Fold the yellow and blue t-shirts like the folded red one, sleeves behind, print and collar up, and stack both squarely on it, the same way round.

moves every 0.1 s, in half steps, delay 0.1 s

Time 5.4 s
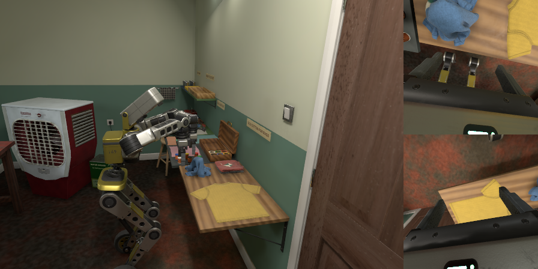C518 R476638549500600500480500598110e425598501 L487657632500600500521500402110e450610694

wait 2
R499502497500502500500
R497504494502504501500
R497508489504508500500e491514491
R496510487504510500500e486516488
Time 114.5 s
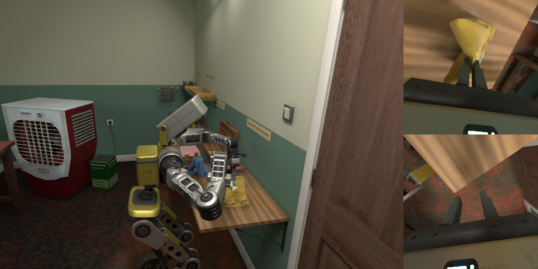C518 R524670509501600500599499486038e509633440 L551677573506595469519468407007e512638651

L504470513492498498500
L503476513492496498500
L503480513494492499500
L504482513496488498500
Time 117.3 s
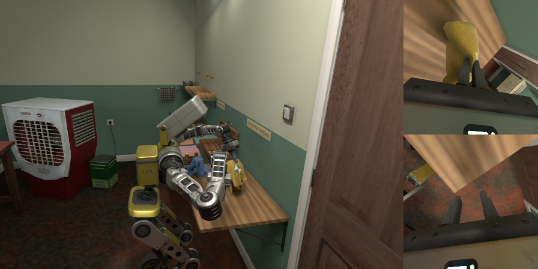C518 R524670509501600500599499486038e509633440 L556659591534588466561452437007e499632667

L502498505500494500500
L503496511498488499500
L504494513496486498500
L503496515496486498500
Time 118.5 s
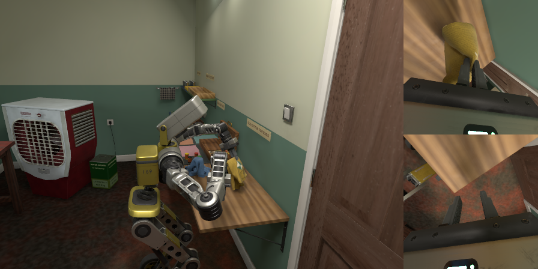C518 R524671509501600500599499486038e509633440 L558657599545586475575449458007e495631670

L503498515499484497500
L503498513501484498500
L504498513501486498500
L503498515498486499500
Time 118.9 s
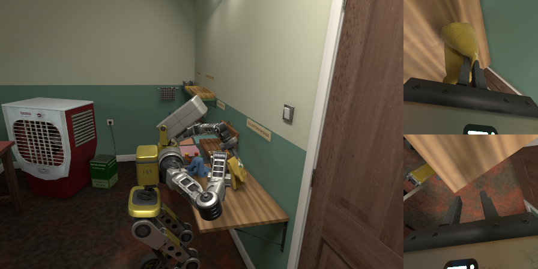C518 R524671509501600500599499486038e509633440 L558656602548585480578448466007e494630671

L503498515498484499500
L502498514501484498500
L503498513501486498500
L503498515499486497500
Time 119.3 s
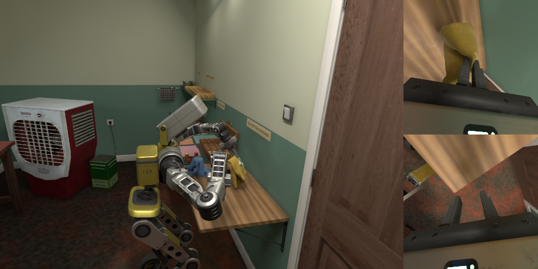C518 R524671509501600500599499486038e509633440 L559656605551585485581447475007e494630671

L503498515499486497500e494490503
L503498513500484500500
R500500500 L504498513500484500500
L503498515499486497500
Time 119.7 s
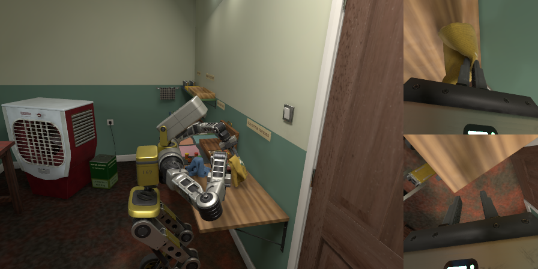C518 R524671509501600500599499486038e509633440 L560656608553584491583446486007e493628672

L503498515499486497500
L502498514500484500500
L504498513501484498500
L504500513499486497500
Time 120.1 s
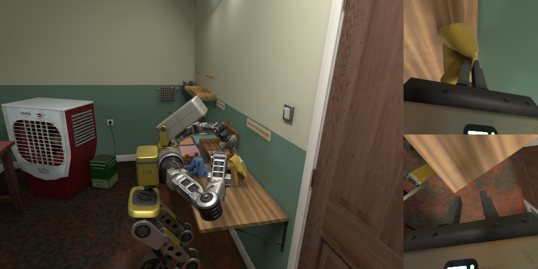C518 R524671509501600500599499486038e509633440 L560655611555584497583445494007e493628672

L502500514498486499500
L502500514500484500500
L503498515501484498500
L503498513499486497500
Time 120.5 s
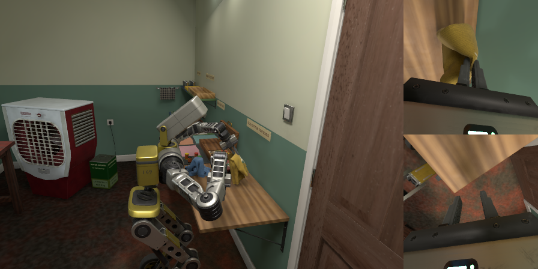C518 R524671509501600500599499486038e509633440 L561655614556583503583444504007e493628672

L502500514499486497500
L502500514501486498500
L503500513500486500500
L502498510500488500500
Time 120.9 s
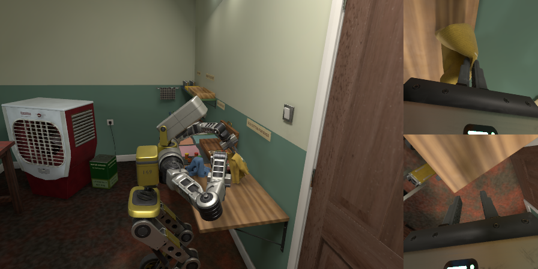C518 R524671509501600500599499486038e509633440 L562655617556582509581443513006e493628672

L501498507499492497500
L503498504499494497500
L501500503
hold
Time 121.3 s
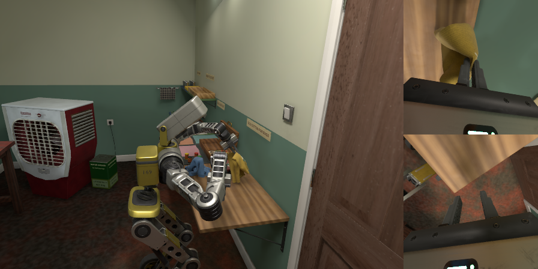C518 R524671509501600500599499486038e509633440 L562655619557582511580442517006e493628672

hold
hold
hold
hold
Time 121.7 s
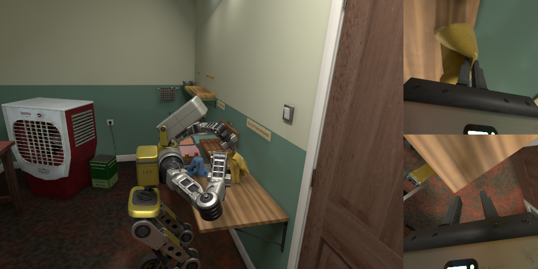C518 R524671509501600500599499486038e509633440 L562655619557582511580442517006e493628672

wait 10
L501498503
L503498508
L503496515
L504496522
L504494527
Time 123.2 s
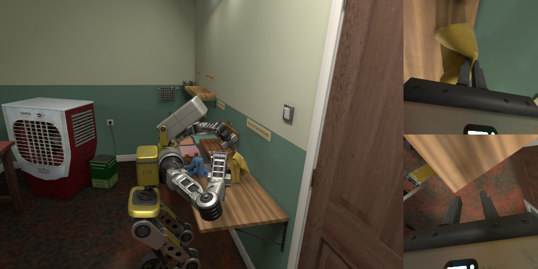C518 R524671509501600500599499486038e509633440 L562655620557582511580442517006e492628672

L506494528501498498500
L507494531
L509494531
L507494531
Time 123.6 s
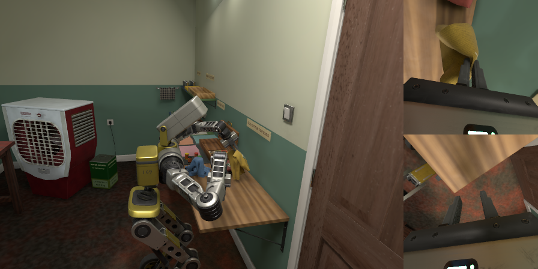C518 R524671509501600500599499486038e509633440 L563653626557581512579442517006e489628674

L507496531501500498500
L507496531
L507496531501498498500
L507496531
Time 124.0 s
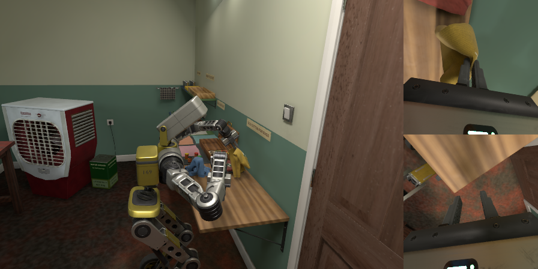C518 R524671509501600500599499486038e509633440 L565652633558581512579441517006e486628677

L507496531
L507496531
L507498531501498498500
L507498531
